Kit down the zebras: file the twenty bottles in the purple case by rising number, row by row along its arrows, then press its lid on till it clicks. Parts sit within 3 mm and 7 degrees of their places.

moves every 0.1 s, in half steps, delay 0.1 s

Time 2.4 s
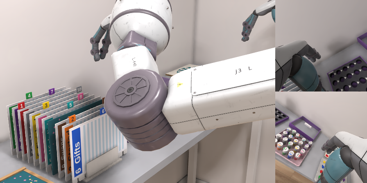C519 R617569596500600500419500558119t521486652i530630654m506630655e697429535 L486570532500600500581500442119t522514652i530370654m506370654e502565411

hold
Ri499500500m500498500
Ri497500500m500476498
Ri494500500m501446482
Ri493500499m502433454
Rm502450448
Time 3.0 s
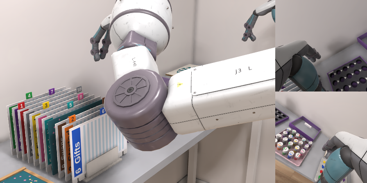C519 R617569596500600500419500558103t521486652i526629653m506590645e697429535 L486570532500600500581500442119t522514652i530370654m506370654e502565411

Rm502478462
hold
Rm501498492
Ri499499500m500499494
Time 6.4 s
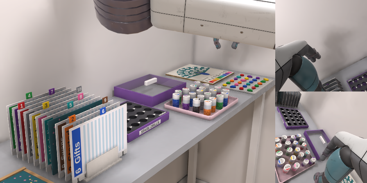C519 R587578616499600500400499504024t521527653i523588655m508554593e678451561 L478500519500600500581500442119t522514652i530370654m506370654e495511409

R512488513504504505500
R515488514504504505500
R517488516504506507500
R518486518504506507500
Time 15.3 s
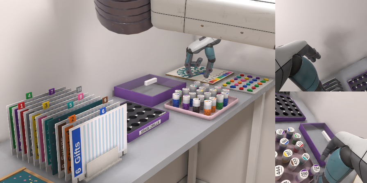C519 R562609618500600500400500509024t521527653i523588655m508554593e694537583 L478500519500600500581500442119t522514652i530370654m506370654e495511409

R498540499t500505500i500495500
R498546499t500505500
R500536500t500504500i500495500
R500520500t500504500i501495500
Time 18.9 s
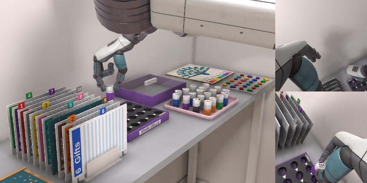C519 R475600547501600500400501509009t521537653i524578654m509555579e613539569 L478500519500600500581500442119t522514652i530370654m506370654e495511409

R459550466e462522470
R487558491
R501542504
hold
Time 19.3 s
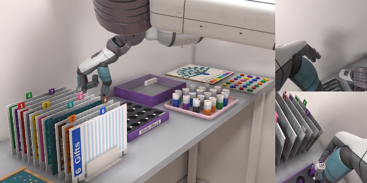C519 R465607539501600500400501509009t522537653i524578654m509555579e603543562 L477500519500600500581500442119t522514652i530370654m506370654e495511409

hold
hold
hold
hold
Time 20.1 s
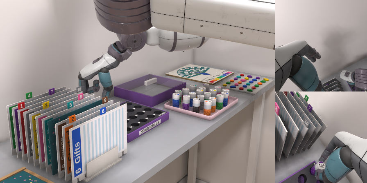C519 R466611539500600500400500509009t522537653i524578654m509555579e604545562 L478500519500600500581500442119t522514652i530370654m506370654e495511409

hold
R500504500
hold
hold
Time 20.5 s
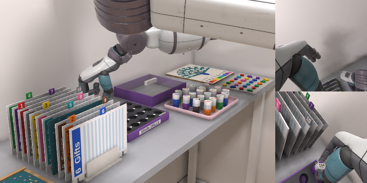C519 R466613539500600500400500509009t522537653i524578654m509555579e604546562 L478500519500600500581500442119t522514652i530370654m506370654e495511409

R500516500t502512497i502488497m500501500
R500532500t501504499i501496499
R500530500t500499500i500501500m500499500
Rm500499500
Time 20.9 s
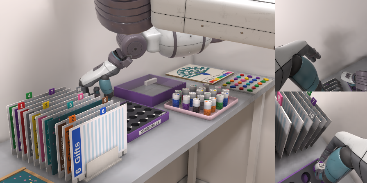C519 R466617539500600500400500509010t522537653i524578655m509556579e604548562 L478500519500600500581500442119t522514652i530370654m506370654e495511409

Rt500499500
R502498499t500499500i500501500
Rt500497500i500503500
R500492500t500493500i499508500m500500504
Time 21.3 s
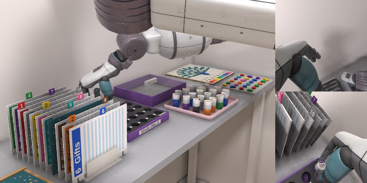C519 R466618539500600500400500509013t522534653i524580655m509555579e604549561 L478500519500600500581500442119t522514652i530370654m506370654e495511409

R500474500t500493500i499508500m500500507
R500456500i499506500m500501509e500474506
R500460500m500500508e500474506
R504474501i499501500m500500507
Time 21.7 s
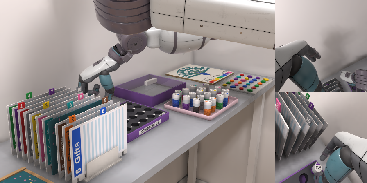C519 R466613539500600500400500509023t521528653i523588655m509554585e604546562 L478500519500600500581500442119t522514652i530370654m506370654e495511409

R532480516500496500500
R562474532500494500500
R589482544500492500500
R597494546498490501500e593492552
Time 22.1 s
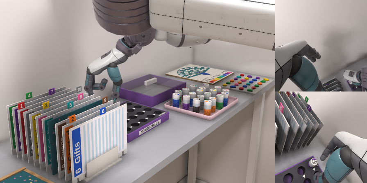C519 R474607543500600501400500506024t521527653i522589655m509554592e610544567 L477500519500600500581500442119t522514652i530370654m506370654e495511409

R600502549498488499500
R600502547499488498500
R600502547499488498500m500500501
R600502547499490498500e600492533
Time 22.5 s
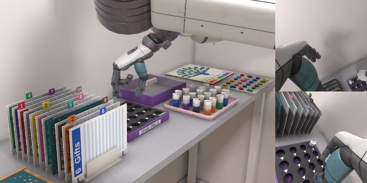C519 R495607553499600501400499498024t521527653i522589655m509554592e631543577 L478500519500600500581500442119t522514652i530370654m506370654e495511409

R600502547498490499500e600486528
R602502547498488499500
R600502547499488498500
R600502547499490498500
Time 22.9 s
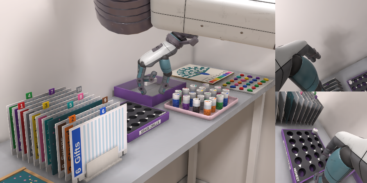C519 R516607562499600501400499490024t521527653i522589655m509554593e652541583 L478500519500600500581500442119t522514652i530370654m506370654e495511409

R600502547499490498500
R600502549499488498500e595488505
R593516545498490499500e586488501
R579524539498492499500e570498498
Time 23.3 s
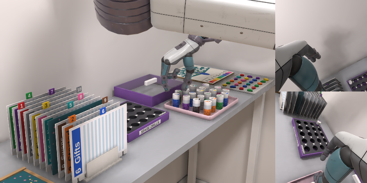C519 R537607572499600501402499483024t521527653i522589655m509554593e673540585 L478500519500600500581500442119t522514652i530370654m506370654e495511409

R549522523
R517508509499498498500
hold
hold
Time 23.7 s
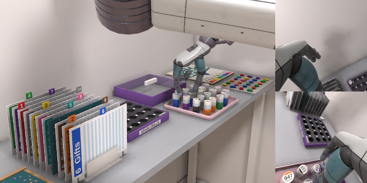C519 R546610576499600500402499480024t521527653i522589655m509554593e683539584 L478500519500600500581500442119t522514652i530370654m506370654e495511409

R498518499i500498500
R498532501t500504500i501495500
R498538501
R498528501i501495500
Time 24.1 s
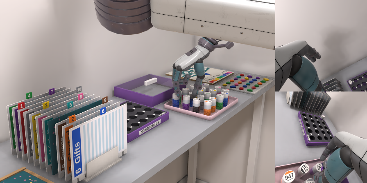C519 R545615576500600500402500480021t521529653i523586655m509554593e682541584 L478500519500600500581500442119t522514652i530370654m506370654e495511409

R499518498t500503500i500495500
Ri500495500
R500500500t500503500i500495500
Rt500503500i501495500
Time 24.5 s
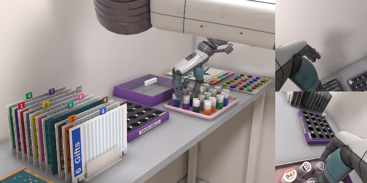C519 R545618576500600500402500480015t522532653i523580655m509554593e681542584 L478500519500600500581500442119t522514652i530370654m506370654e495511409

Rt500503500i501495500
Rt500500501i500499500
Rt500505499i500494498m500500499
Rt501512497i502488496m500499496
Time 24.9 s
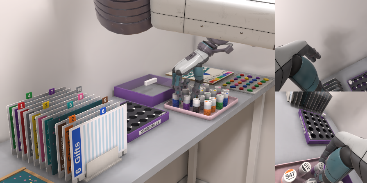C519 R545618576500600500402500480013t522533653i524577655m509554593e681542584 L478500519500600500581500442119t522514652i530370654m506370654e495511409

R500496500t502518495i503484495
R500478500m500500496
R500454500t501517496i502483495m500500496
R500432500m500500496e505472503
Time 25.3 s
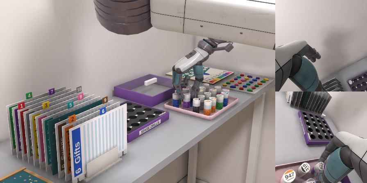C519 R545616576500600500402500480009t522535653i524576655m509554589e682542584 L478500519500600500581500442119t522514652i530370654m506370654e495511409

R495424497m500500496e501468504
R467436487500504500500m500500496
R433460472499506498500
R406480464500508500500t503517495m500500496
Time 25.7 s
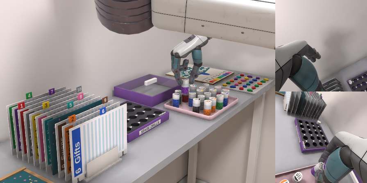C519 R541601574500600500402500482009t521535653i524576655m509554584e681537585 L478500519500600500581500442119t522514652i530370654m506370654e495511409

R396494460500510500500
R395502456500512500500e398502493
R397500456501512502500m500501498e397498489
R398498458502512501500
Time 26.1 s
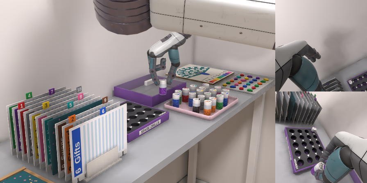C519 R519599566501600499401501489009t522535653i524576655m509554580e660538585 L477500519500600500581500442119t522514652i530370654m506370654e495511409

R398500458502510501500
R393500457501510502500
R394502459501512502500e397502468
R396502458501512502500e395498463
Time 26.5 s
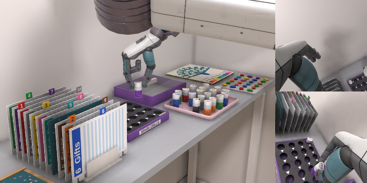C519 R497599557501600499400501497010t522535653i524576655m509555579e638539580 L478500519500600500581500442119t522514652i530370654m506370654e495511409

R398502458502510501500e399498457
R404514460502510501500e407506455
R417530466501510502500e420514457
R450552480
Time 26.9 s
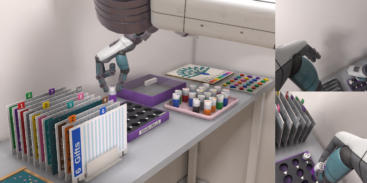C519 R477601549501600500400501504010t522535653i524576655m509555579e617539572 L478500519500600500581500442119t522514652i530370654m506370654e495511409

R482562495
R501546504
hold
hold
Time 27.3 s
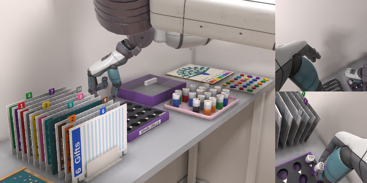C519 R472611547501600499400501506010t522535653i524576655m509555579e610544567 L477500519500600500581500442119t522514652i530370654m506370654e495511409

hold
hold
hold
R499504502
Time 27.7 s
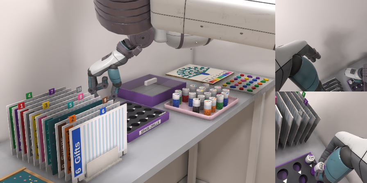C519 R472611547500600500400500506010t522535653i524576655m509555579e611544567 L478500519500600500581500442119t522514652i530370654m506370654e495511409

R497508503
R496512501
R498514499
R500510500
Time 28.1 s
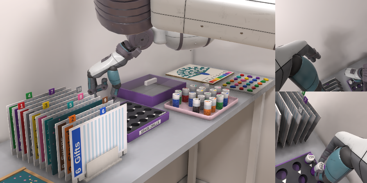C519 R472612548500600500400500506010t522535653i524576655m509555579e610545567 L478500519500600500581500442119t522514652i530370654m506370654e495511409

hold
hold
hold
R500518500t501508498i501492497
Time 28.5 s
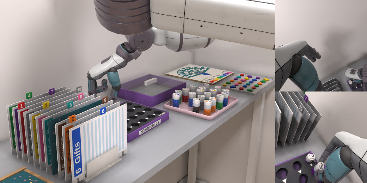C519 R472613548500600500400500506010t522535653i524576655m509555579e610546567 L478500519500600500581500442119t522514652i530370654m506370654e495511409

R500534500t501500500i500499500
R502530499t500499500i500501500
hold
Rt500499500i500501500
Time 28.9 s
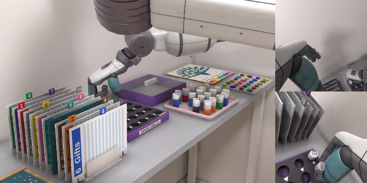C519 R472618548500600499400500506012t522533653i523577655m509555579e610548566 L478500519500600500581500442119t522514652i530370654m506370654e495511409

R499498498i500501500
Rt500495500i499505500m500500501
R498492501t500492500i499511499m500498504
R500474500m500499509e499480504
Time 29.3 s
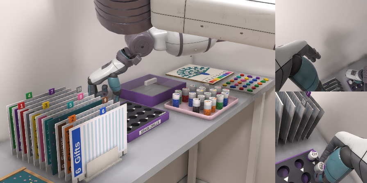C519 R472618547500600500400500506017t522531653i523580655m509555579e610548566 L478500519500600500581500442119t522514652i530370654m506370654e495511409

R500456500t499497500i499506500m500501509e502470506
R500460500m500500508
R507476502t500502500m500500505
R532482517500502500500m500500503
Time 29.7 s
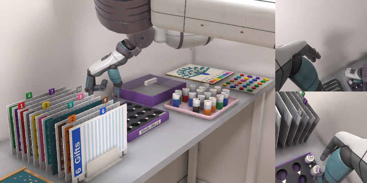C519 R472610547500600500400500506025t521526653i522589655m509554590e610544567 L478500519500600500581500442119t522514652i530370654m506370654e495511409

R560476534t500501500m500501502
R585484546500504500500
R596492548500506500500e589488544
R599500552e594490541
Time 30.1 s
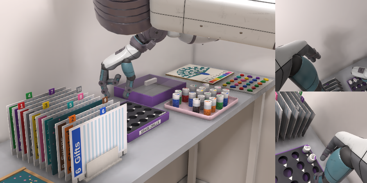C519 R483607553499600500400499508024t521527653i522589655m509555592e622543573 L477500519500600500581500442119t522514652i530370654m506370654e495511409

R597500550499504498500e596492536
R596502548498504499500e597494529
R597502550498506499500e597492525
R597498552499506498500e598490521
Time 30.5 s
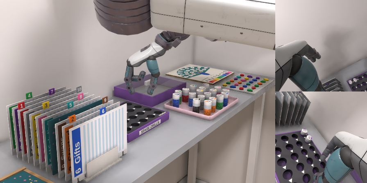C519 R506607565499600500401499512024t521527653i522589655m509555592e642541581 L477500519500600500581500442119t522514652i530370654m506370654e495511409

R598500550499504498500e597492517
R596500548499504498500e598490512
R597502550499506498500e598492508
R597500550e597488504
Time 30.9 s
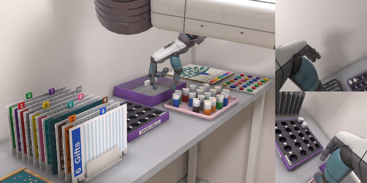C519 R527607575500600500401499515024t521527653i522589655m509555592e663539585 L478500519500600500581500442119t522514652i530370654m506370654e495511409

R597502550499504498500e596486500
R595500551500506500500e593486495
R594502549499506498500e591488491
R589514544499504498500e584488489
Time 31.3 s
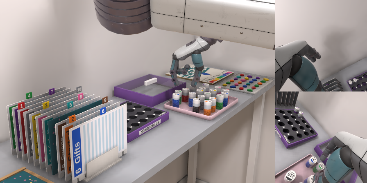C519 R547607586499600501402499519024t521527653i522589655m509555592e684536585 L478500519500600500581500442119t522514652i530370654m506370654e495511409

R576524538498504499500
R545520524
R516508510500500500500
hold
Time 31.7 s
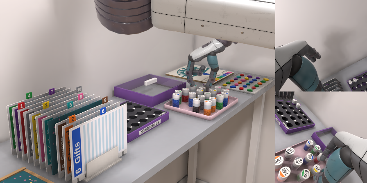C519 R560610592500600500402500521024t521527653i522589655m509555592e698535582 L478500519500600500581500442119t522514652i530370654m506370654e495511409

hold
hold
hold
R500516500t500503500i501496500
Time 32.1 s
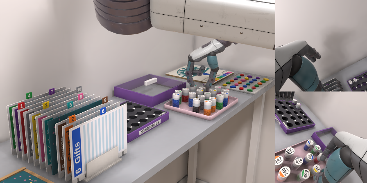C519 R560610592500600500402500521024t521527653i522589655m509555592e698535582 L477500519500600500581500442119t522514652i530370654m506370654e495511409

R498532499t500504500i501494500
R498538499t500504500
R498530501t500504500i500494500
R500518500t500504500i500495500
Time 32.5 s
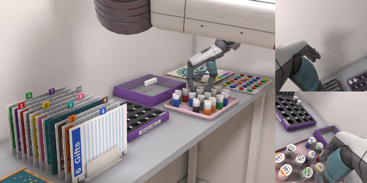C519 R560615592500600500402500521018t522531653i523584655m509555592e697537582 L478500519500600500581500442119t522514652i530370654m506370654e495511409

R500506500i501494500
Rt500504500i501494500
Rt500504500i501494500
Rt500503499i500496499
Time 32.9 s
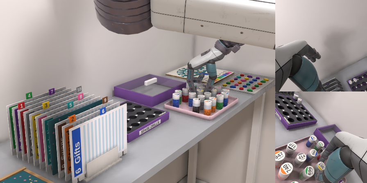C519 R560618592500600500402500521012t522534653i524578655m509555592e697538582 L478500519500600500581500442119t522514652i530370654m506370654e495511409

Rt501510497i502490496m500500497
R500496500t501516495i502484494m500499496
R502476499t502517495
R502452499t501517496i502484495m500500496
R500432500m500500496
